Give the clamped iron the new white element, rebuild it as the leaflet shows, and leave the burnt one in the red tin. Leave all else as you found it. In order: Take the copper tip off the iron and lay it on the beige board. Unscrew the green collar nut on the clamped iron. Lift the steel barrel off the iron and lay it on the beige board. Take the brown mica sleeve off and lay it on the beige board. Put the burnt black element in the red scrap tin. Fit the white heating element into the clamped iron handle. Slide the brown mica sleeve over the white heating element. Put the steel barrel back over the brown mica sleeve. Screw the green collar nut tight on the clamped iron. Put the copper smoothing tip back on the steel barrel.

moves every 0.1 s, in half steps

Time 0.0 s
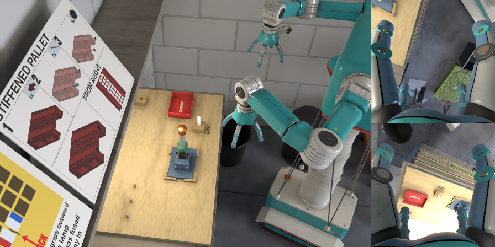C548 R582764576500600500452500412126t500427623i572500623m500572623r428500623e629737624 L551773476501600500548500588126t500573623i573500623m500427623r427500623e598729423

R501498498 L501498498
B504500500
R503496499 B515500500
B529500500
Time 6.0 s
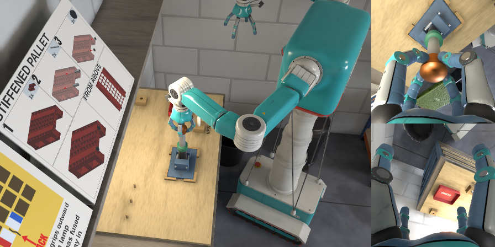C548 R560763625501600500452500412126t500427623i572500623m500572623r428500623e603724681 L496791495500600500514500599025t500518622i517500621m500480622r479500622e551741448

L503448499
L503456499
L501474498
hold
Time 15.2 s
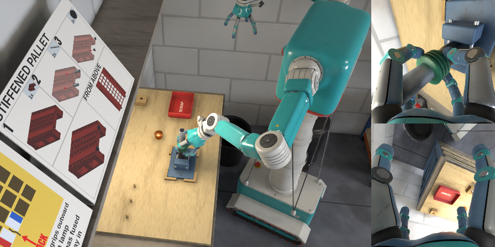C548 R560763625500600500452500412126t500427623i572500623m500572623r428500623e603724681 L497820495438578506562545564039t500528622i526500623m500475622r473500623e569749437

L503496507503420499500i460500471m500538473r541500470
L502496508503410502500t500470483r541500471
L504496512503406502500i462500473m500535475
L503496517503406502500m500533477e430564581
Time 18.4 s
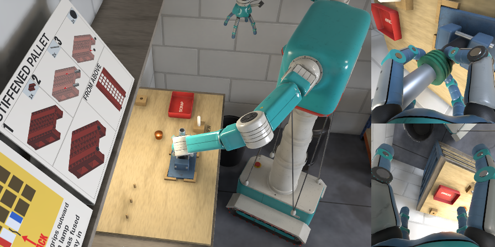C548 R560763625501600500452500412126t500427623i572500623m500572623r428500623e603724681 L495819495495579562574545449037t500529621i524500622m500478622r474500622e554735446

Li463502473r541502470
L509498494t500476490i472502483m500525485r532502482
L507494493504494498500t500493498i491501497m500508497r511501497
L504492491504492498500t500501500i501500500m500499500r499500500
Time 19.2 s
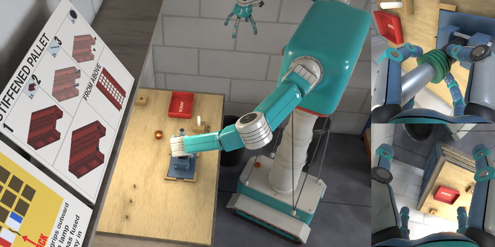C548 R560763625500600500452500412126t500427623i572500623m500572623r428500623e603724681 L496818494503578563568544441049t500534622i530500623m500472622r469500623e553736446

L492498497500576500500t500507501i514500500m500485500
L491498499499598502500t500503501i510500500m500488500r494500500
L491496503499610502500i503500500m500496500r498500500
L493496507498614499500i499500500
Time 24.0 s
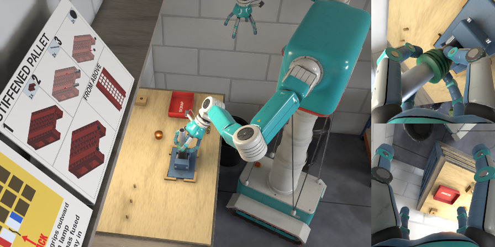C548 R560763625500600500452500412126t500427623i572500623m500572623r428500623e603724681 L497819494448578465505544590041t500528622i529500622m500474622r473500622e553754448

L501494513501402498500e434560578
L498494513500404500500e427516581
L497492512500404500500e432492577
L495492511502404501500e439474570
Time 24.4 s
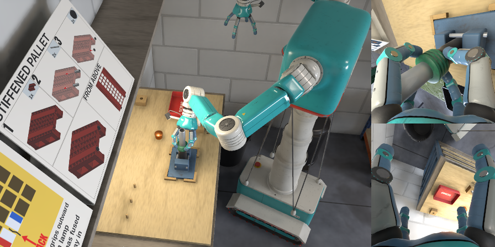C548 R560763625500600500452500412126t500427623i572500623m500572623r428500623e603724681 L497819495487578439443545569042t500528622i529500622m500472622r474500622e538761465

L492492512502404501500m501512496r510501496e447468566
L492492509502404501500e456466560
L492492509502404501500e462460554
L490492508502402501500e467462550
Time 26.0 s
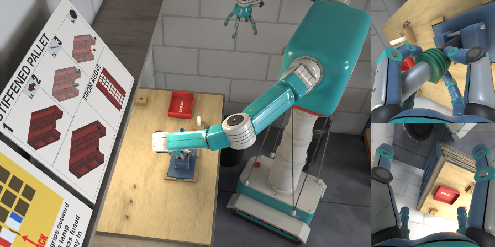C548 R560763625500600500452500412126t500427623i572500623m500572623r428500623e603725681 L495819494525578558543545421042t500529622i529500623m500474622r474500622e544747455

L509496497503410499500i483501494m504509497r507501498
L507496497502428501500t500491497i485501494m504510496r507501497
L505496496500448500500i486501494m504510496r509501496
L504496498500472500500i486501494m503511496r510501496
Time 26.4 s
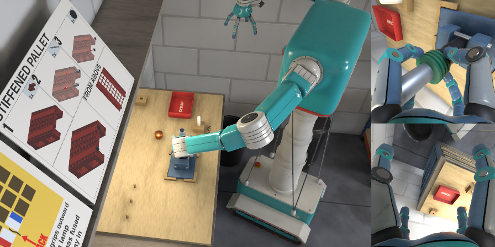C548 R560763625500600500452500412126t500427623i572500623m500572623r428500623e603725681 L496819494495578563574545450041t500528622i527500622m500473622r472500623e554735446

Li487501495m503511496r510501497
Li487501495m503511496r510501497
Li487501495m503511496r510501497
Lt500494498i490501496m502508497r508501497
L501494498501496498500t500498499i497500499m501503499r503500499
Lt500501500i501500500m500499500r499500500
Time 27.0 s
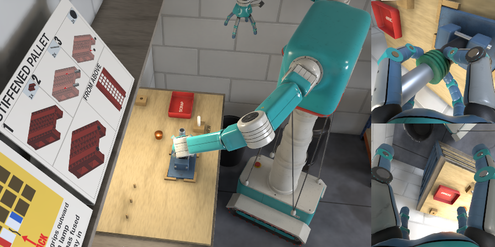C548 R560763625500600500452500412126t500427623i572500623m500572623r428500623e603725681 L496819494494578563575545452042t500528622i527500622m500473622r472500623e555734446

L501494498t500502500i502500500m500498500r498500500
L501494498502506501500t500503500i503500500m500497500r497500500
L498494499502524501500t500504500i503500500m500496500r496500500
L496496499500546500500t500508500i508500500m500491500r492500500
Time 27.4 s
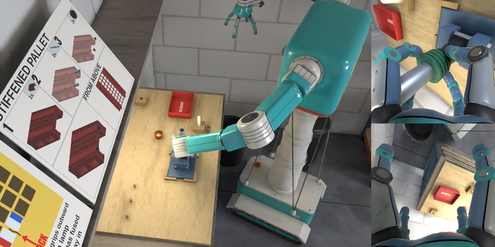C548 R560763625500600500452500412126t500427623i572500623m500572623r428500623e603724681 L496818494499577563571545447049t500532622i531500622m500469622r469500623e554736446

L493498503497574501500t500507501i508500501
L492498504497598501500m500494501r494500501
L493498507499610502500
L496496509500612500500r498500500
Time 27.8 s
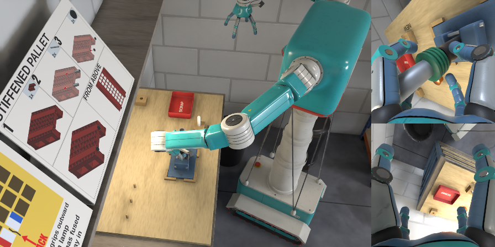C548 R560763625500600500452500412126t500427623i572500623m500572623r428500623e603725681 L495818495538578550521545413063t500538623i538500623m500462623r462500623e540750459

L498494511497614501500
L499494512497616501500
L501494510497616501500
L501494510499614502500
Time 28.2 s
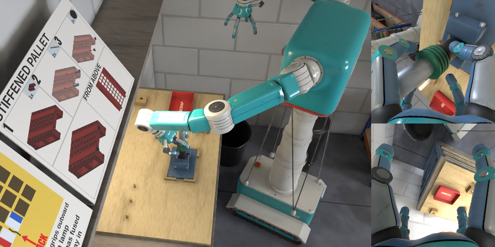C548 R560763625500600500452500412126t500427623i572500623m500572623r428500623e603724681 L495818496563578502447545428064t500539623i538500623m500461623r461500623e528754479

L503494509499614502500e484472528
L507496507499614502500e493464507
L509496504499614502500
L511496502499614502500
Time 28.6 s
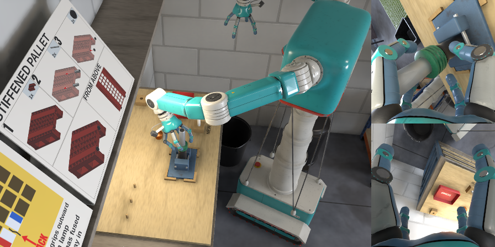C548 R560763625500600500452500412126t500427623i572500623m500572623r428500623e603724681 L496818496541578453410544494064t500539623i538500623m500461623r461500623e526748481

L511496502499614502500
L512496501499612502500
L511496498497612501500
L511496495497614501500
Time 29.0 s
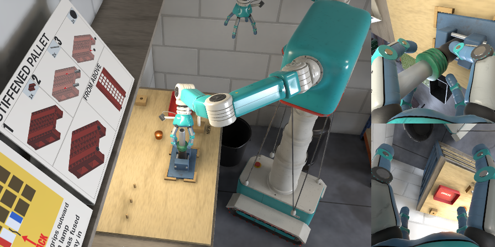C548 R560763625500600500452500412126t500427623i572500623m500572623r428500623e603724681 L497818496497578437431544558064t500539623i538500623m500461623r461500623e530742473

L510496492500612500500
L510496492500612500500
L507496493497614501500
L504496491497608501500i499500500m500501500
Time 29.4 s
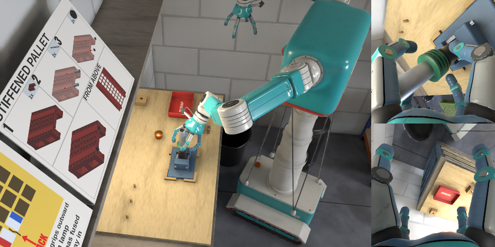C548 R560763625500600500452500412126t500427623i572500623m500572623r428500623e603724681 L497818495446578467509544589064t500539623i538500623m500461623r461500623e541733457

L503496492499576502500t500496499i494500499m500507499r506500499
L502498497500542500500t500498500i498500500m500502500r502500500
L498498499500526500500t500496500i495500499m500506499r506500499
L498496496500522500500t500500501i502500500m500498500r500500501
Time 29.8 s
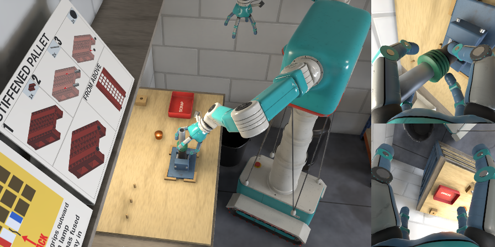C548 R560763625500600500452500412126t500427623i572500623m500572623r428500623e603724681 L497818495437578492545544578057t500536623i535500623m500465623r464500623e550727450

L501496496500522500500
L501498496500522500500
L499498497500522500500t500501500r499500500
L501498496500522500500e523500484
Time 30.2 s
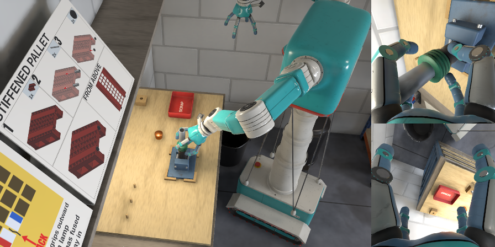C548 R560763625500600500452500412126t500427623i572500623m500572623r428500623e603724681 L497818494437578503558544569059t500536623i537500623m500463623r464500623e553725448

L501498496500524500500t500499500i498500501m500501501r501500500e528508480
L502498494500524500500t500495499i495500500m500505499r506500499
L500496493500526500500t500499500i498500500m500502500r501500500e524500485
L499494497500526500500
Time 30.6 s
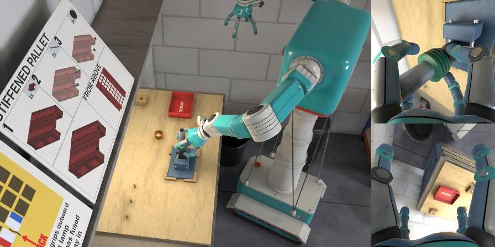C548 R560763625500600500452500412126t500427623i572500623m500572623r428500623e603724681 L497818494439578514569544557054t500534623i534500623m500466623r467500623e558726445

L502496494499526502500
L501494496501516503500r499500500
L501496498502506501500
hold
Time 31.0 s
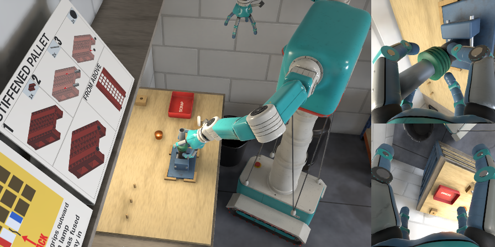C548 R560763625500600500452500412126t500427623i572500623m500572623r428500623e603724681 L497818494441577522576545548056t500535623i535500623m500465623r465500623e561725443

hold
L501500503500496500500t500496500i497500500m500503500r503500500
L501502503498494499500t500488500i489500500m500511500r512500500
L502500501498494499500t500496499i495500499m500505499r505500499
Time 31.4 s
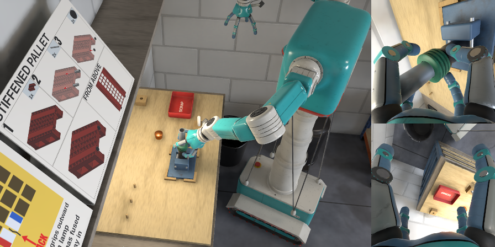C548 R560763625500600500452500412126t500427623i572500623m500572623r428500623e603724681 L497819494440578520575545549049t500531623i532500623m500468623r468500623e560726443

L502498501500490500500t500499500i498500500m500502500r502500500
L501496503500476500500t500496499i498500499m500503499r502500499
L501496503502460501500t500491498i491500498m500509498r509500498
L499496504502438501500t500488496i486500495m500515495r515500495
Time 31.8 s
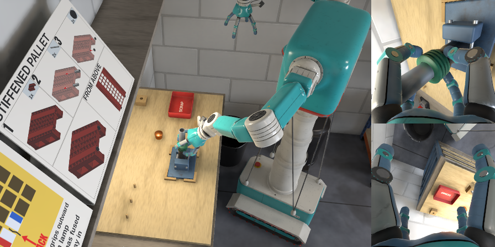C548 R560763625500600500452500412126t500427623i572500623m500572623r428500623e603724681 L497819495438578509565544562043t500528623i528500623m500472623r471500623e559731443

L500496507502418501500t500488496i485500495m500516494r517500494
L502496508500406500500
L501494510503402499500m500514495
L499494512503402499500r514500495
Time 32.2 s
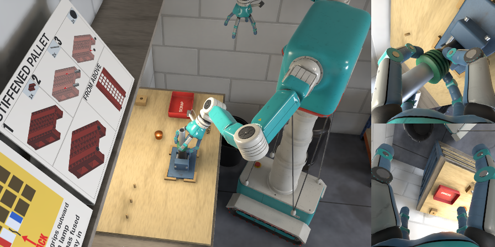C548 R560763625500600500452500412126t500427623i572500623m500572623r428500623e603724681 L497819495446578468513545589040t500527623i527500622m500473623r473500622e552755449

L499496512502404501500e437560578
L497496512500404500500e427512581
L495494511500404500500e432490577
L493494510502402501500t500491497i484500494e441478571
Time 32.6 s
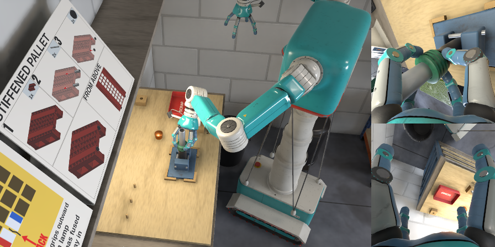C548 R560763625500600500452500412126t500427623i572500623m500572623r428500623e603724681 L497819495481578440450545574040t500526623i528500623m500472623r474500622e538761465

L492494509502402501500m500516493e450470565
L493494507502402501500e457464558
L492494504499402502500i485499494r513499495e462460554
L492494504499404502500e472464546
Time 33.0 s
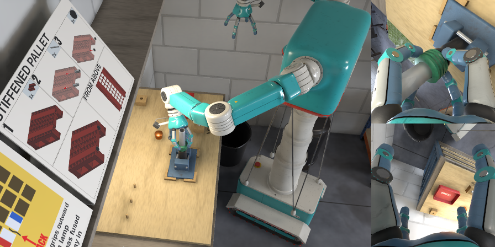C548 R560763625500600500452500412126t500427623i572500623m500572623r428500623e603725681 L496819495527577442413546520040t500526623i529500623m500473623r475500622e529754477

L492494502501404503500i484499494m501516494r512499496e476468539
L493494500502402504500e486480524
L493494500502400504500t500492497i483499494m501515494r511499496
L494494498502402501500i484499494m501516494r511498496
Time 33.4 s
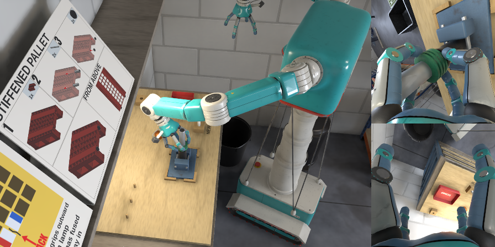C548 R560763625500600500452500412126t500427623i572500623m500572623r428500623e603724681 L495819495558578475422544456040t500526623i529500623m500473623r475500622e526750482

L496494495502402501500i483498494m502516494r511498496
L499496494502400501500i483498494m502516494r511498496
L499496494502400501500i483498494m502515494r511498496
L502498494500402500500i483498493m502515494r511498496
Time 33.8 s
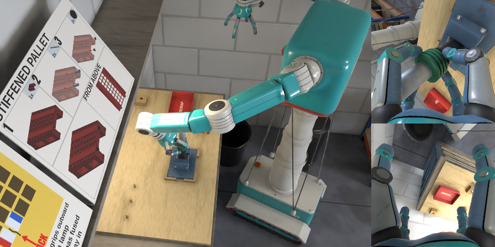C548 R560763625500600500452500412126t500427623i572500623m500572623r428500623e603724681 L495819494559578520471544415040t500527623i530500623m500473623r475500622e530752474

L503498495500400500500i482498493m503514494r511498496
L503498495502400501500i483498494m503514494r510498496
L505498496502402501500i483498494m503514494r510498496
L507496497502404501500i483498494m503515494r510498496
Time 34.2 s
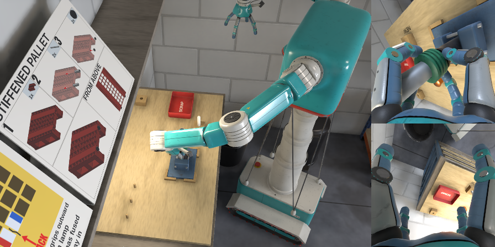C548 R560763625500600500452500412126t500427623i572500623m500572623r428500623e603724681 L495819494535578552528544415039t500526622i529500623m500473622r476500622e543745455

L507496500503410499500i483498494m503515494r509498496
L506498502503428499500i482498493m503514494r510498496
L505498503503450499500t500492498i482498493m504515494r510498496
L503498502503474499500i483498493m503515494r511498496
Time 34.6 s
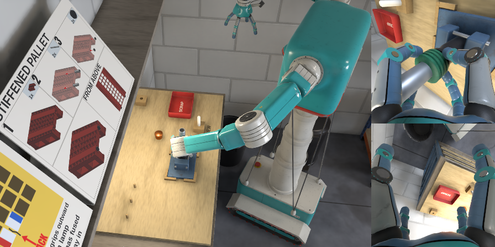C548 R560763625500600500452500412126t500427623i572500623m500572623r428500623e603724681 L495818494499578562572544446040t500527622i529500623m500473622r474500622e553734446

Li483498494m504515494r511498496
Li483498494m504515494r511498496
L501498503500500500500i483498494m504515494r511498496
Li483498494m504515494r511498496
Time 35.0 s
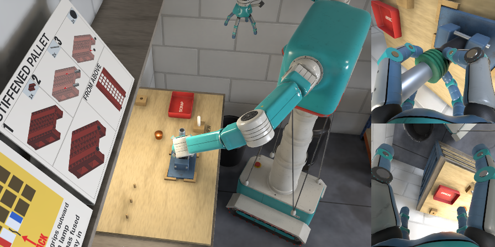C548 R560763625500600500452500412126t500427623i572500623m500572623r428500623e603724681 L496818494494578562576544451040t500527622i529500623m500473622r474500622e554733446

Li483498494m504515494r511498496
Lt500494499i487499496m503512496r509499498
L502496501502498501500t500498500i496500499m501504499r503500499
L502494501t500501500i501500500m500499500r499500500
Lt500502500i502500500m500498500r498500500
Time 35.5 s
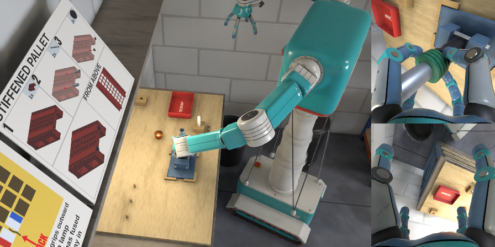C548 R560763625500600500452500412126t500427623i572500623m500572623r428500623e603724681 L496818494493578562576544453042t500528623i529500623m500472623r473500623e554733446

L501496503502508501500t500503500i503500500m500497500r497500500
L499496502500526500500t500504500i504500500m500496500r496500500
L496496499500548500500t500510500i508500500m500491500r489500500
L493498500500576500500t500508500r490500500
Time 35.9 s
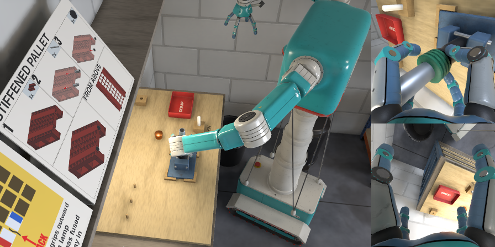C548 R560763625500600500452500412126t500427623i572500623m500572623r428500623e603724681 L495818494506578563566544439052t500534623i534500623m500468623r467500623e551737448

L492498502499598502500m500494500r493500500
L492498504499608502500
L494496506498614499500m500498500
L497494508498616499500i501500500
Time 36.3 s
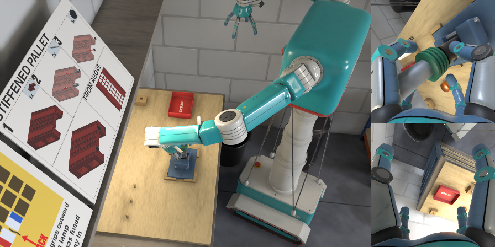C548 R560763625500600500452500412126t500427623i572500623m500572623r428500623e603724681 L495818495549578540502545411063t500539623i538500623m500462623r461500623e536751465

L499494509497616501500
L501494510497616501500
L502494508497616501500
L502494508499616502500
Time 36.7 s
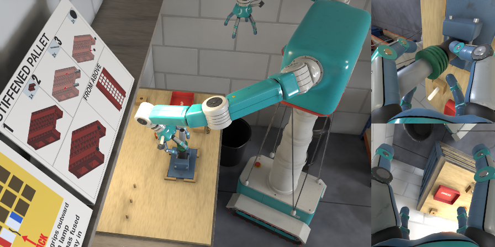C548 R560763625500600500452500412126t500427623i572500623m500572623r428500623e603724681 L495818495563578495439545434064t500539623i539500623m500461623r461500623e527752481

L504494508499616502500e489464509
L507496507499614502500
L509496504500614500500
L511496502500614500500
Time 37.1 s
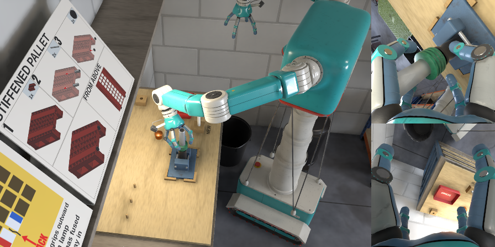C548 R560763625500600500452500412126t500427623i572500623m500572623r428500623e603724681 L495818496535578448410544505064t500539623i539500623m500461623r461500623e526745480

L512496501497614501500
L512496501497614501500
L511496498500614500500
L511496495500612500500
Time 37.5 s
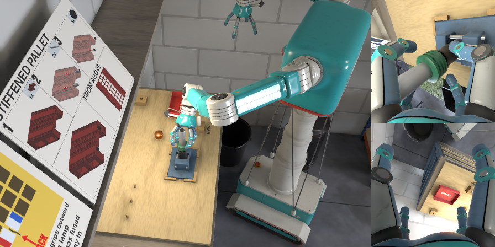C548 R560763625500600500452500412126t500427623i572500623m500572623r428500623e603724681 L496818496476577441455545577064t500539623i539500623m500461623r461500623e531738470

L509498494498612499500t500498500i498500500m500502500r502500500
L507498493498612499500t500496499i495500499m500505499r505500499
L506496492498606499500t500497500i497500500m500503500r503500500
L503496492499584502500t500498500i497500500m500503500r503500500
